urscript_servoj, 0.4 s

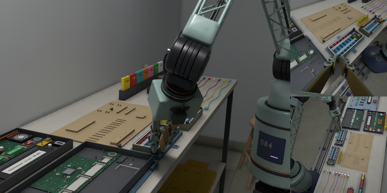R joints -11 43 97 -30 62 142, 765 -12 875, -19 -48 -85, -93 38 0, 17. Torso joints 15. Base. Camera 1403 696 1299, -61 -74 -28, -78 63 2
servoj([-0.1863, 0.7432, 1.6868, -0.5188, 1.0859, 2.4774])
rq_move(231)
set_torso([0.015])
set_base([0.000, 0.000, 0.0000])

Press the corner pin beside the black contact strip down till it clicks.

servoj([-0.1424, 0.7016, 1.6901, -0.4222, 1.0567, 2.4897])
rq_move(255)
